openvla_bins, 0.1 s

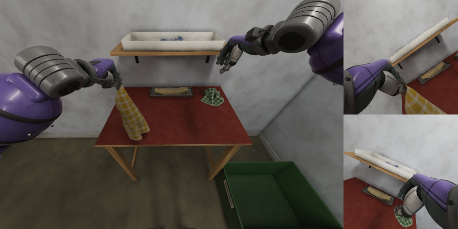R 188 -185 433, -25 42 87, -3 -90 43, 28, tips 15 25 124, 21 68 125, 4 68 125, -13 69 122. L -206 -117 433, 0 31 95, 0 95 -31, 0, tips 14 -40 125, 22 -52 126, 3 -49 126, -12 -47 122. Base. Head 0 46. Camera 582, 0 -70 -72

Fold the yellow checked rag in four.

128 137 135 125 120 134 75 128 128 128 128 128 128 128 128 128 128 128 128 134 122 125 128 128 128 0 128 128 128 128 128 128 128 128 128 128 128 128 128 128 128 128 128
